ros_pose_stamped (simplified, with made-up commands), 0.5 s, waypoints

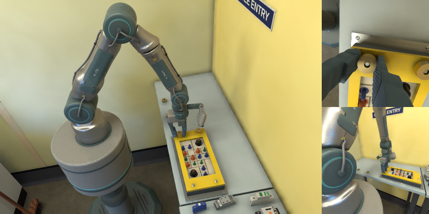R 412 -171 59, 0 0 -100, 89 -46 0, 26. Base. Camera 40 -889 973, 27 69 -67, 89 -45 -11
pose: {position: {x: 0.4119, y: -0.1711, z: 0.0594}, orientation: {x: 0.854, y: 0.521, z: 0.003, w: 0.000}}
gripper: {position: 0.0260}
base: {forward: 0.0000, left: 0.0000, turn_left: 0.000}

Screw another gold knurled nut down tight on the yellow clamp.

pose: {position: {x: 0.4003, y: -0.1777, z: 0.0590}, orientation: {x: 1.000, y: 0.008, z: -0.001, w: -0.002}}
gripper: {position: 0.0000}
base: {forward: 0.0002, left: 0.0001, turn_left: 0.000}
